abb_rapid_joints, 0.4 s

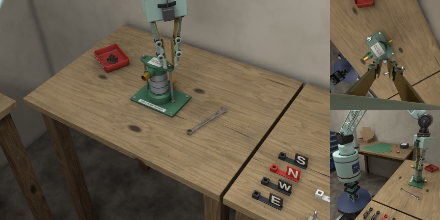R joints 3 39 92 0 49 129, 860 -43 188, 0 -1 -100, 75 -66 0, 21. Torso joints 145. Camera -50 -753 997, 58 48 -66, 58 -81 -8
MoveAbsJ [2.8,39.1,91.5,-0.4,49.4,128.9], vmax, fine, tool0;
g_MoveTo 21.2;
Set_torso [144.8];

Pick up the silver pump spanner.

MoveAbsJ [4.7,38.1,91.3,-0.4,50.5,110.8], vmax, fine, tool0;
